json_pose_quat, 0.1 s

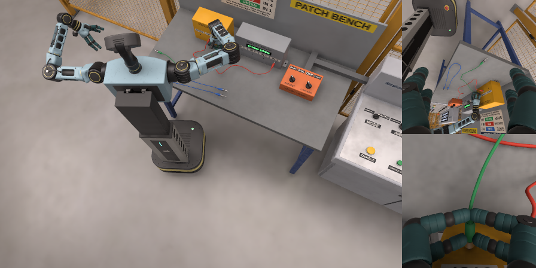R 465 -371 948, 2 -1 -100, 38 93 0, 0, tips 19 -4 109, 19 7 109, -19 12 108, -19 -10 107. L 363 333 1203, 2 -52 -85, 100 4 0, 112, tips 19 66 131, 19 -66 131, -19 -66 131, -19 66 131. Base. Camera -737 -539 2659, 32 13 -94, 6 -99 -12
{"right": {"position": [0.465, -0.371, 0.948], "rotation": [0.012, 0.193, 0.981, -0.001], "gripper": 0.000, "thumb": [0.019, -0.004, 0.109], "index": [0.019, 0.007, 0.109], "middle": [-0.019, 0.012, 0.108], "ring": [-0.019, -0.010, 0.107]}, "left": {"position": [0.363, 0.333, 1.203], "rotation": [0.196, 0.665, 0.695, -0.189], "gripper": 0.112, "thumb": [0.019, 0.066, 0.131], "index": [0.019, -0.066, 0.131], "middle": [-0.019, -0.066, 0.131], "ring": [-0.019, 0.066, 0.131]}, "base": [0.000, 0.000, 0.000]}

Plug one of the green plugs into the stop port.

{"right": {"position": [0.462, -0.371, 0.947], "rotation": [0.010, 0.194, 0.981, 0.000], "thumb": [0.019, -0.001, 0.107], "index": [0.019, 0.002, 0.105], "middle": [-0.019, 0.008, 0.106], "ring": [-0.019, -0.008, 0.106]}, "left": {"position": [0.366, 0.332, 1.203]}}
